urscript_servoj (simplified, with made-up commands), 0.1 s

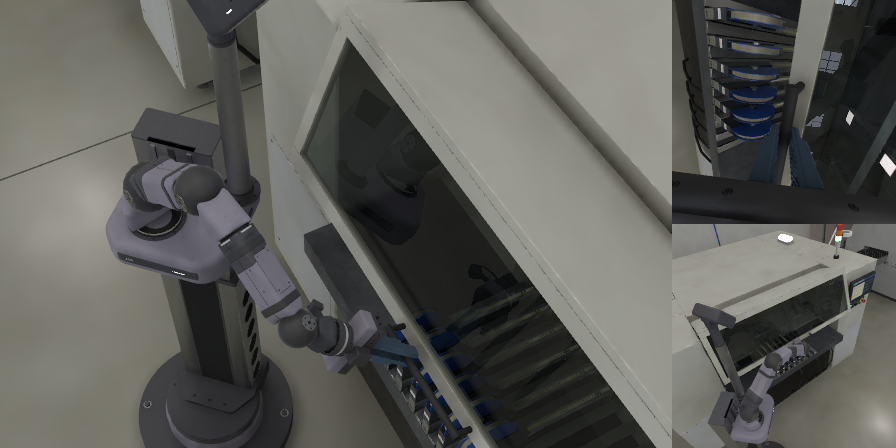R joints -58 40 81 64 49 -22, 228 607 1153, -36 69 -63, -46 46 76, 15. Torso joints 936. Camera 1128 738 2848, -56 -17 -81, -30 95 0
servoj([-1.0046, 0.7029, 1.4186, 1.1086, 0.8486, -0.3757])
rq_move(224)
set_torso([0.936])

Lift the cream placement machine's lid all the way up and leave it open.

servoj([-0.9354, 0.6012, 1.4453, 1.1720, 0.9333, -0.3730])
rq_move(255)
